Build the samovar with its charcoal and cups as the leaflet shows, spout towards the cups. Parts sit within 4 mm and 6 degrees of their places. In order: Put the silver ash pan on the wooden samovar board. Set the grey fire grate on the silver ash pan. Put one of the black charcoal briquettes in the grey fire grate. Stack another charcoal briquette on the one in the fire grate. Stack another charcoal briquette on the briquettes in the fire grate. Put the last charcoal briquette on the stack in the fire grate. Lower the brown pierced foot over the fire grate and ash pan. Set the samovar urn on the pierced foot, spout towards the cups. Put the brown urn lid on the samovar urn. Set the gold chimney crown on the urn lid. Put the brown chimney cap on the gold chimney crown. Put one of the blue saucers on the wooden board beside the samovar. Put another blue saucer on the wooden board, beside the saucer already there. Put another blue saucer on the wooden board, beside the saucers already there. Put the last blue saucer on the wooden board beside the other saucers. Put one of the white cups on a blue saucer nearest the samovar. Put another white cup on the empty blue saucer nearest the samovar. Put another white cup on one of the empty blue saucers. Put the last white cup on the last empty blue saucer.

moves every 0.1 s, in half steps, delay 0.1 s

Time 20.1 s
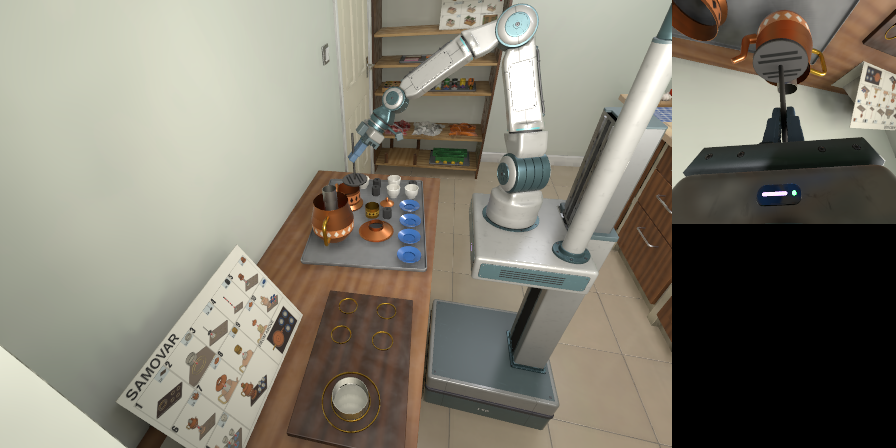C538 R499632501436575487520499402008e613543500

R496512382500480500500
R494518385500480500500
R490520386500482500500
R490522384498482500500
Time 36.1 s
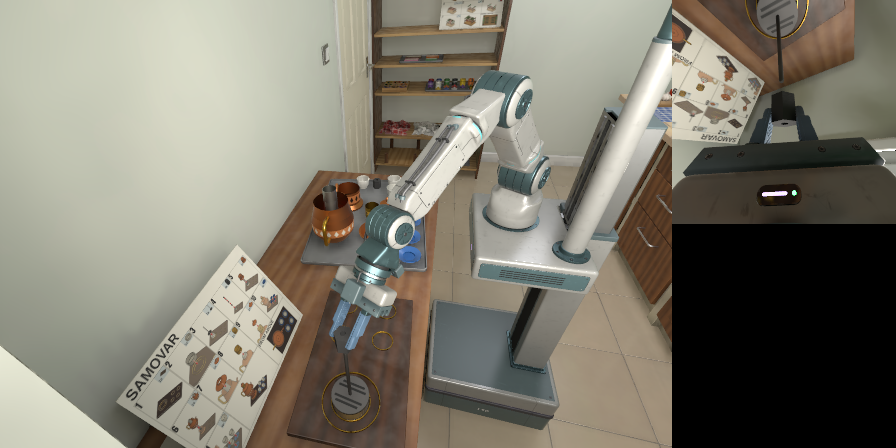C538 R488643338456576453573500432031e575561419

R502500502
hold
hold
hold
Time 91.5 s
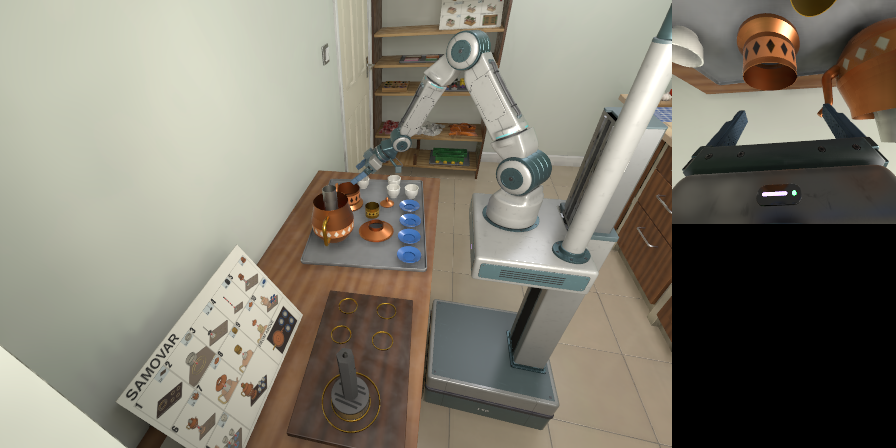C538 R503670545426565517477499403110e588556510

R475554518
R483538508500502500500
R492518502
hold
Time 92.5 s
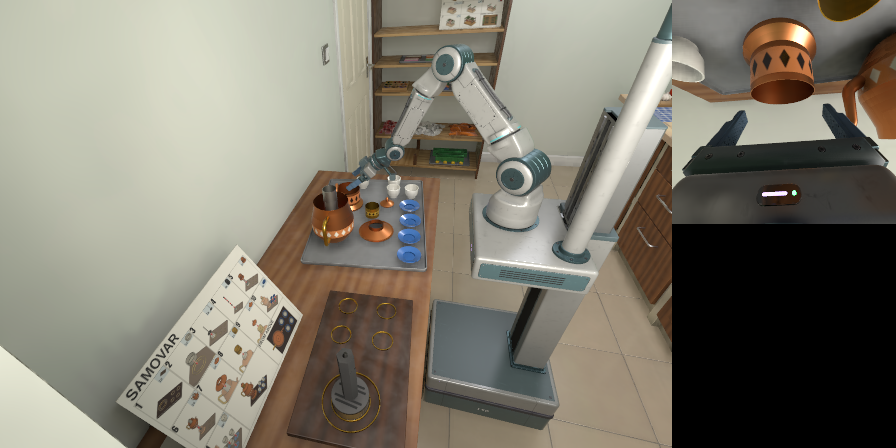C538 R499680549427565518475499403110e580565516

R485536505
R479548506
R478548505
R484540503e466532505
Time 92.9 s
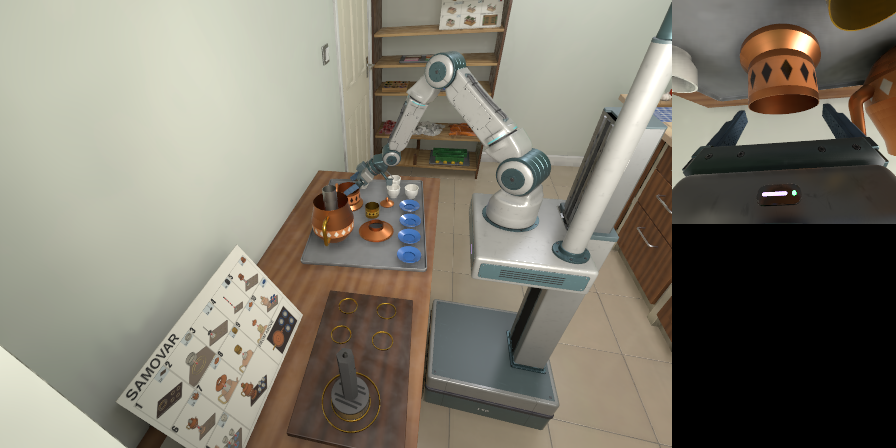C538 R495687550427565518475499403110e575570518

R488528502e474524501
R494514501e488512501
hold
hold
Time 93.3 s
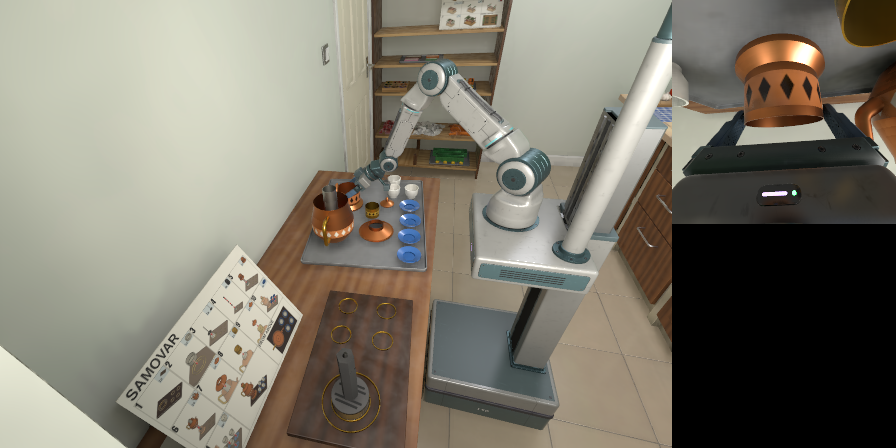C538 R493692551427565518475499403110e570575519

R500500500502500500460
R500500500502500500460
R500500500500500500460
R500500500500500500490
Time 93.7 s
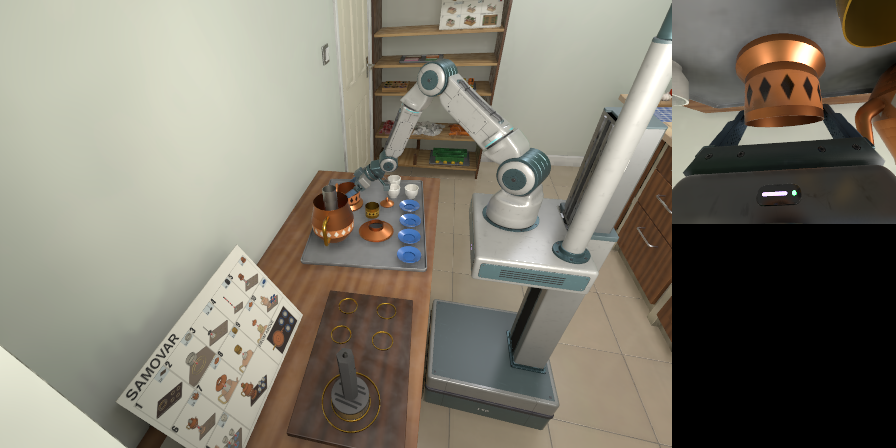C538 R493692551427565519475500403104e570575519

R500500500500500500490
R500500500500500500490
hold
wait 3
R500476500
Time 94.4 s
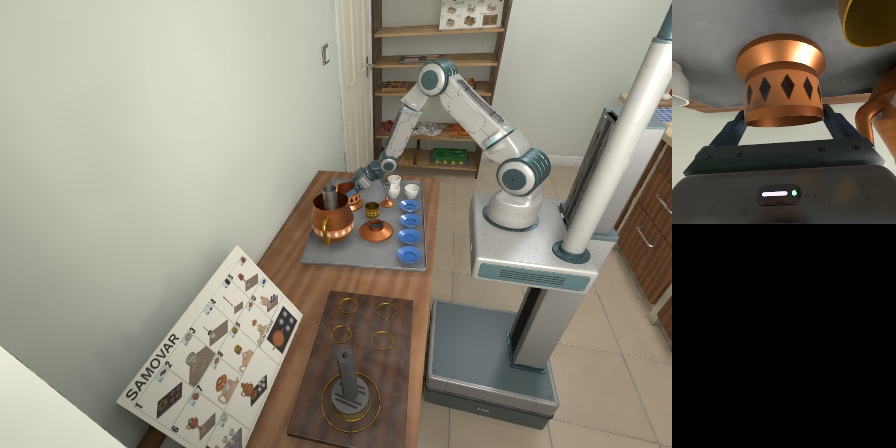C538 R493692551427565519475500403104e570575519

R500448500
R500414500
R500396498
R500386500
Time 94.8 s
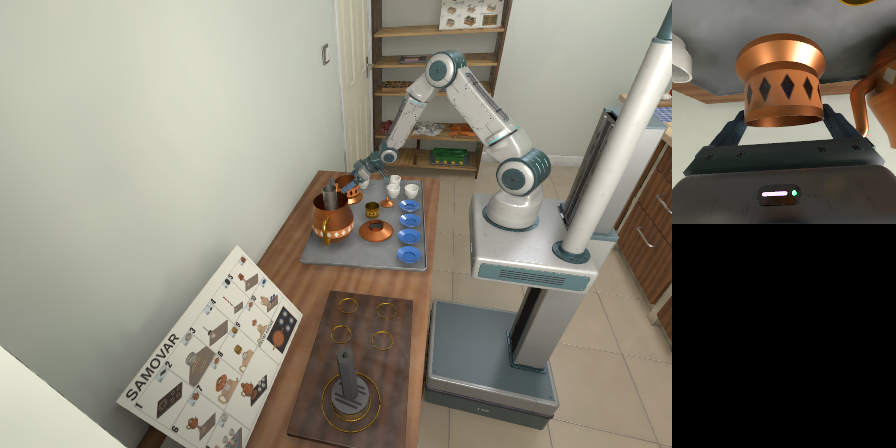C538 R493680551427565519475500403104e575569517

R500386500
R502386498
R501388494500498500500
R500398482500496500500
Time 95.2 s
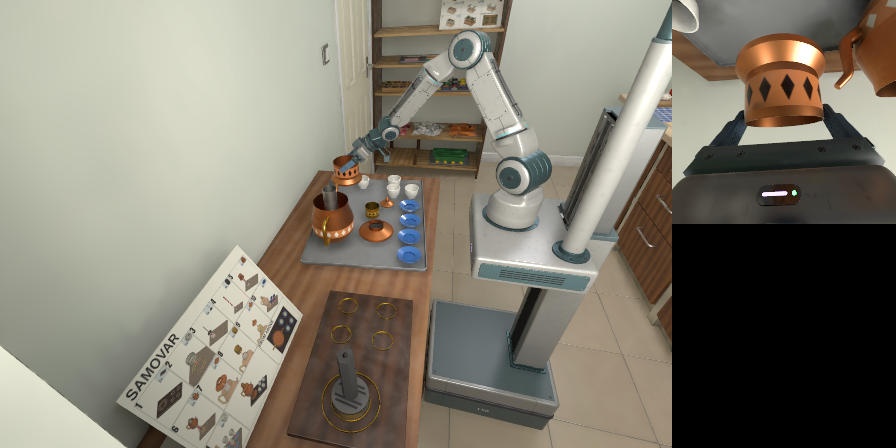C538 R493657550427566519475500403104e590556512

R498412472
R496422454500494502500
R495426429500490502500
R498434411500486500500
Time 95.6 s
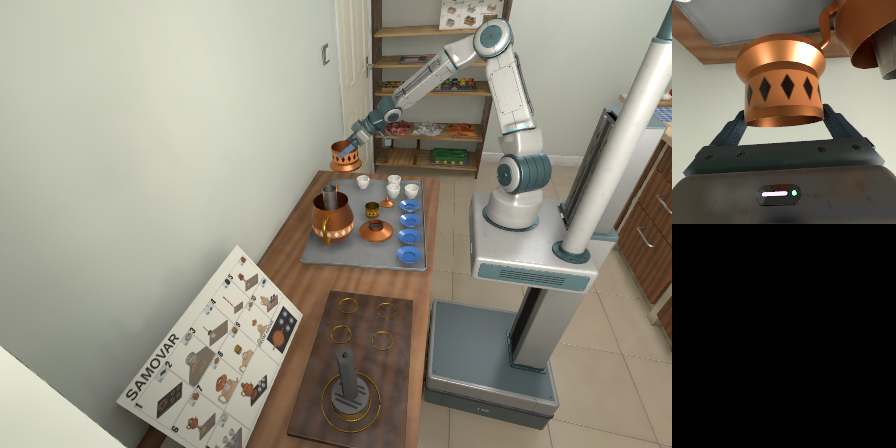C538 R493639543426566517478500402104e607553515

R496450395498484500500
R493464387498484500500e515480472
R494472383500484500500e504476462
R496476382500484500500
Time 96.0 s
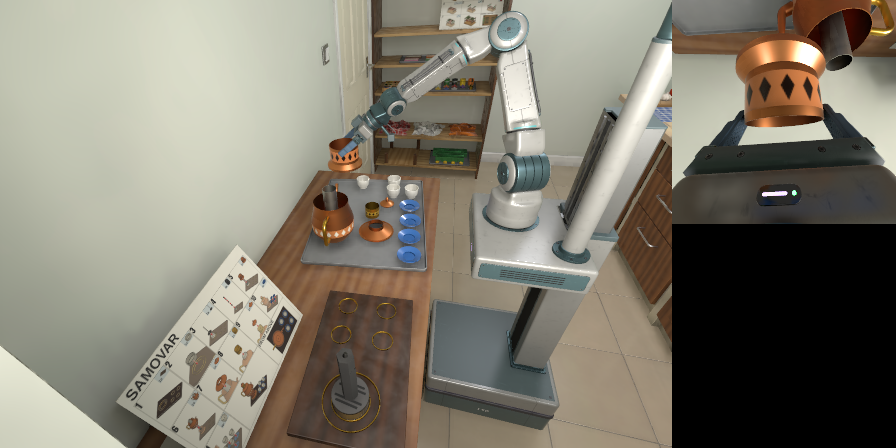C538 R492629521425566509488500401104e614549512

R496482382500482502500
R494486383500482502500
R496490382500484500500
R496494384500484500500
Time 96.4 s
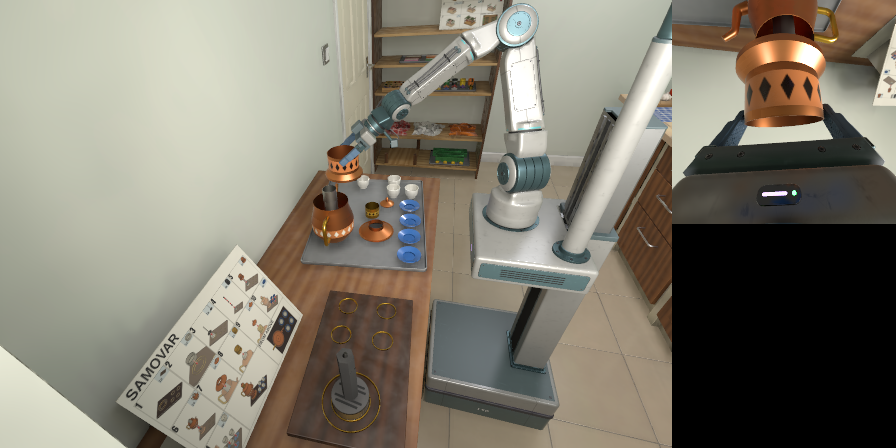C538 R491625497424565500500500400104e613544501

R496498384498484500500
R496498382498484500500
R498500382500484500500
R498498382500484500500
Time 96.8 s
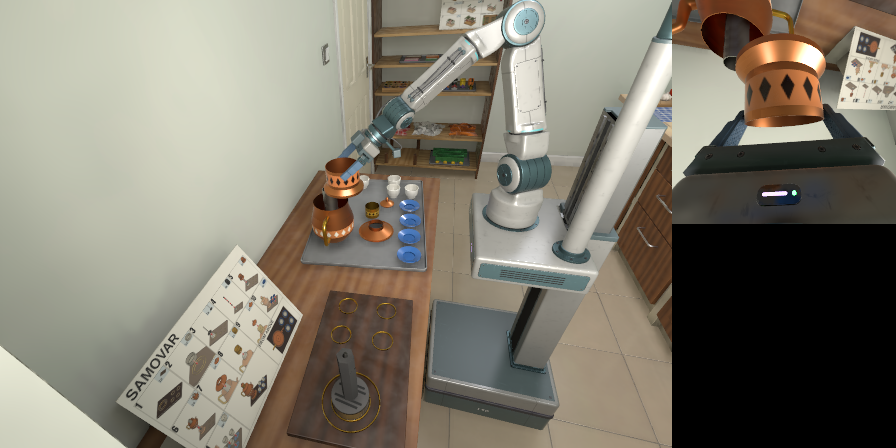C538 R491625473425566491512499401104e609540489

R496498384500484500500
R497498386500484500500
R497498386500484500500
R497498388500484500500
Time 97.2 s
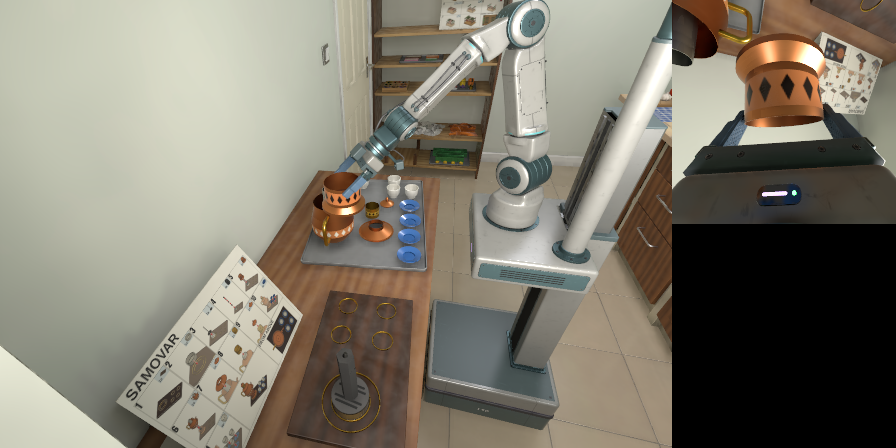C538 R490625449427566483523500403104e605538477

R497500388500484502500
R499500388498484502500
R499498378498482502500e472506463
R498498376500484500500e466510472
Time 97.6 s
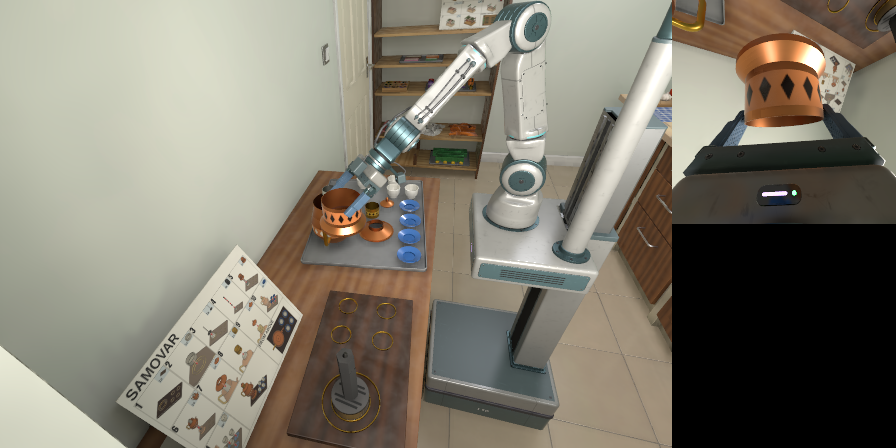C538 R489625426429565474534500406104e601538468

R498498384500484500500
R500498382500484500500
R500498382500484500500
R498498384500484500500
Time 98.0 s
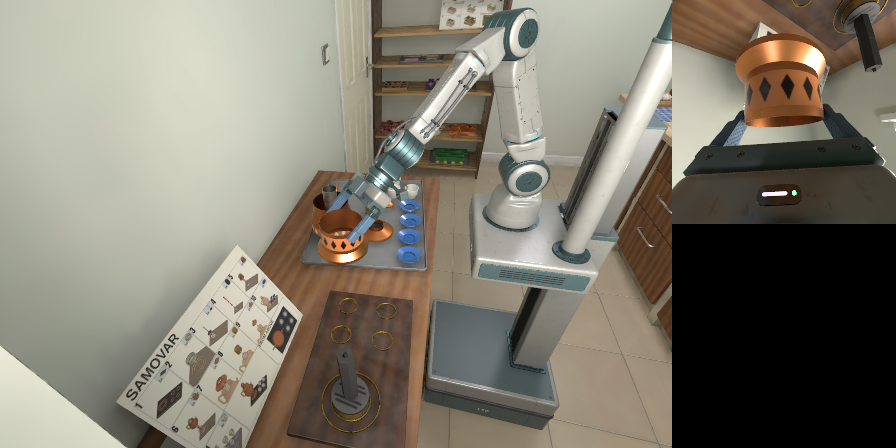C538 R489626401432566467544500410104e593540462

R499498386498482500500
R500498384498482500500
R500498384498484500500
R498498384500484500500e440534470
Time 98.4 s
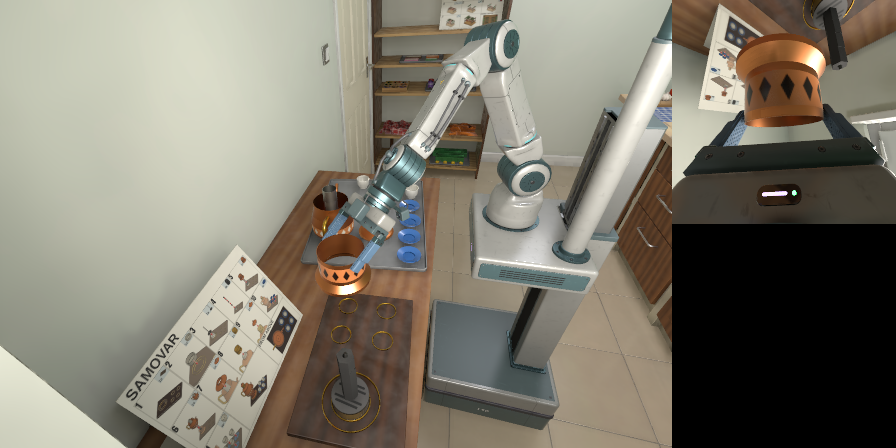C538 R489626377437566459554500416104e582545458

R498498384500484500500e438540468
R499498386498484500500e441544463
R500498385498484502500e444548457
R501502396498484502500e451548453
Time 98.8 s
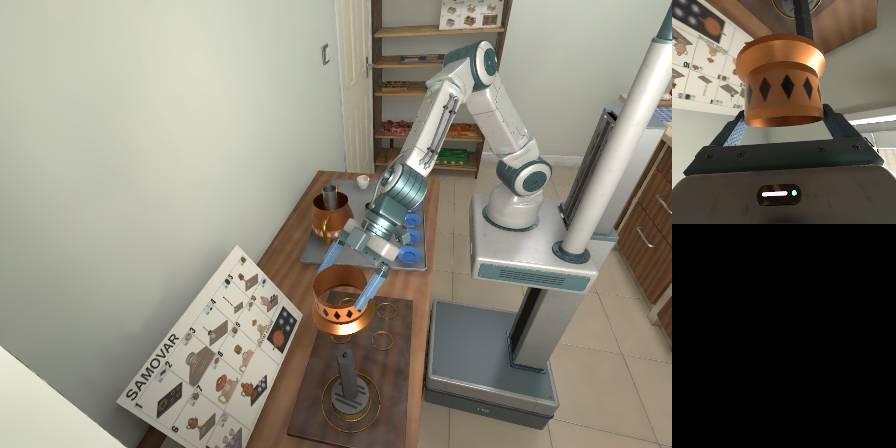C538 R488626353442566452564499423104e569553450

R499520425500490500500e465540458
R499536457500494500500
R501538484
R501538496
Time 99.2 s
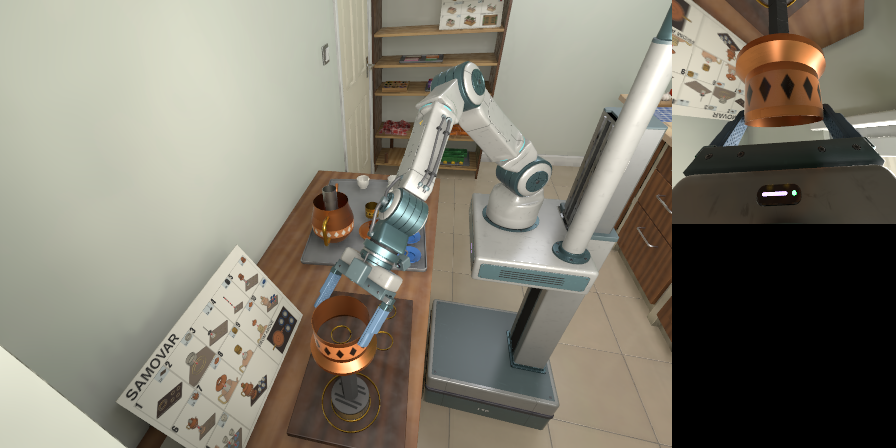C538 R488631338445566448569500427104e561562442

R500550502
R500564502
R502574502e493516475
R502576502e485522477
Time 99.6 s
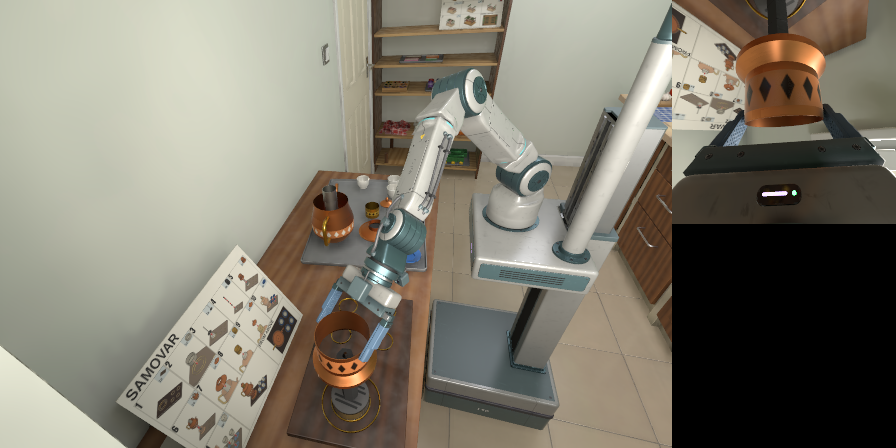C538 R488643338445566448569500427104e561564437

R501578504e478530482
R500576502
R500576502
R502576502498500500500
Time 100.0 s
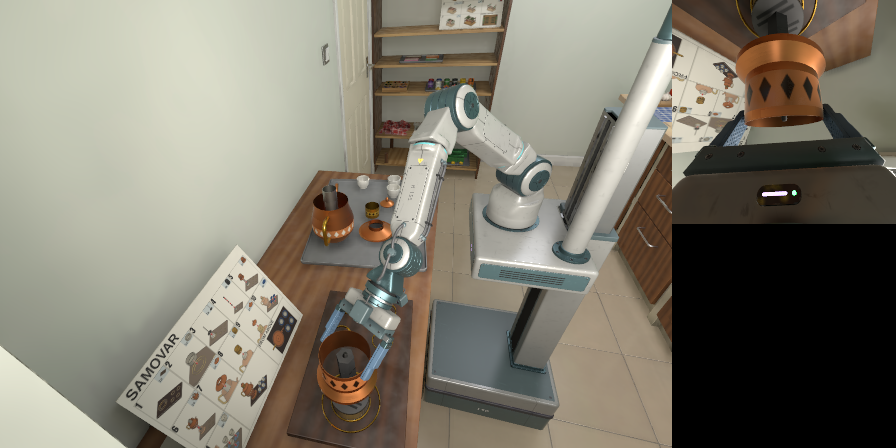C538 R488659338445566448569500427104e556570433

R502578502
R500572500
R500558500
R500540502
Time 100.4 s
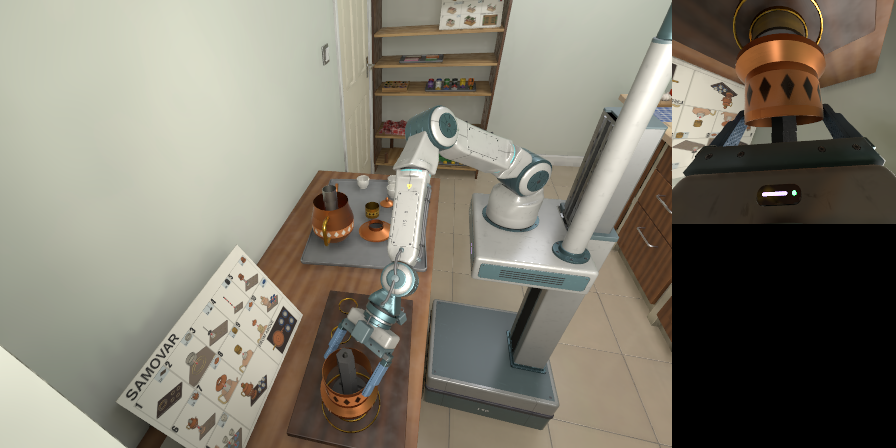C538 R488675338445566448569500427104e547582435

R500518502
R502504502
hold
hold
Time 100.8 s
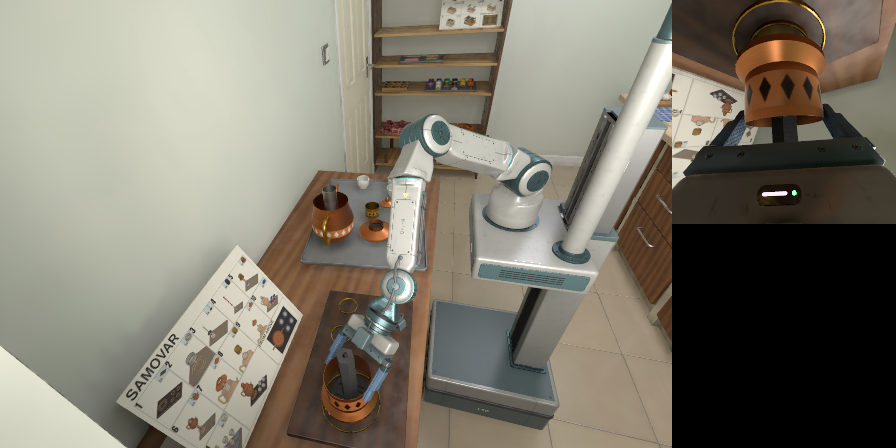C538 R488679338445565448569500427104e544587435

hold
R500498500
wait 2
R500514502
R502528502
R500538500
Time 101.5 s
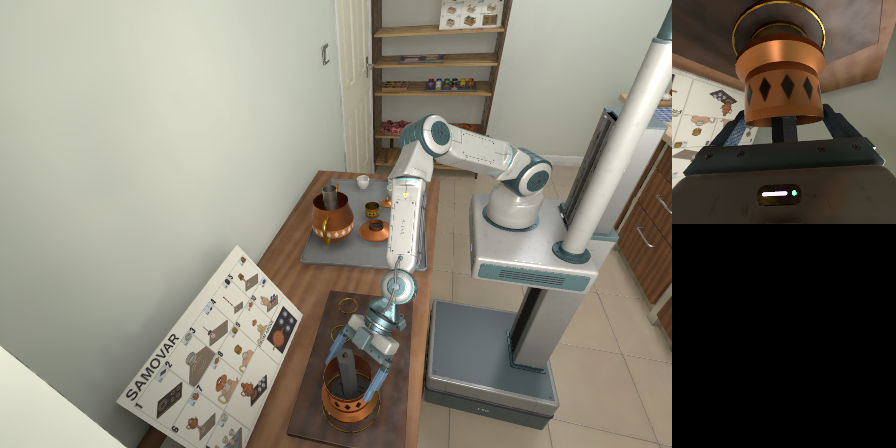C538 R488680338445565448569500427104e543587435

R500536500e487528497
R502530502
R502520502
hold
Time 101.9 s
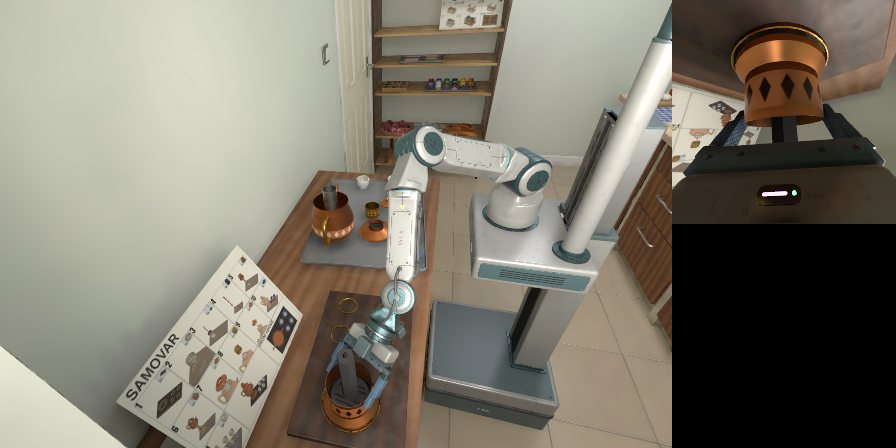C538 R488688338445566448569499427104e540594435

R500502500
hold
hold
hold
R500502500500500500510
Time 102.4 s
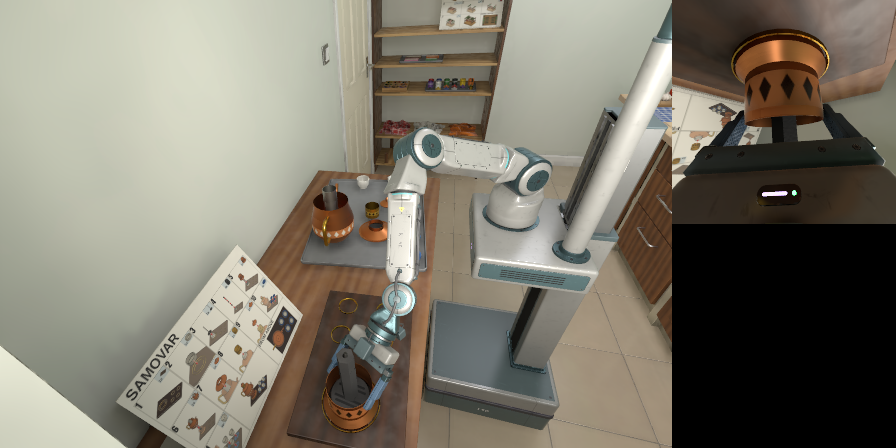C538 R488689338445565448569500427104e540595435

hold
hold
hold
hold
hold
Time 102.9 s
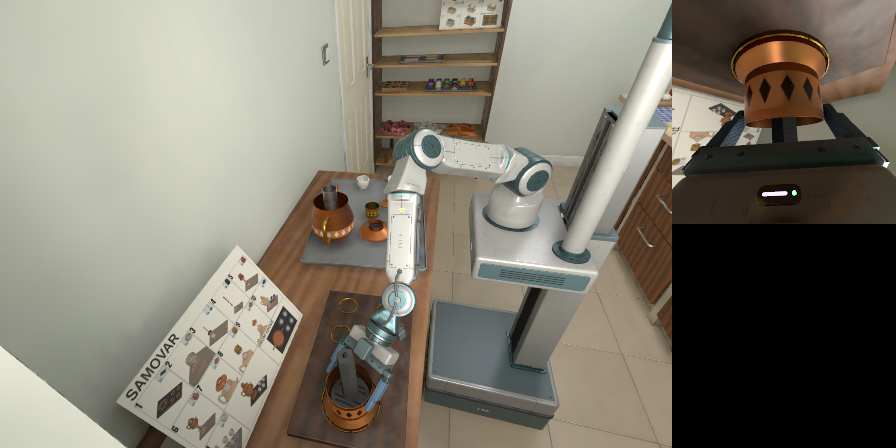C538 R488689338445565448569500427110e540595435

R513484514
R527468531502500498500
R534452556507504492500
R534450577512510487500
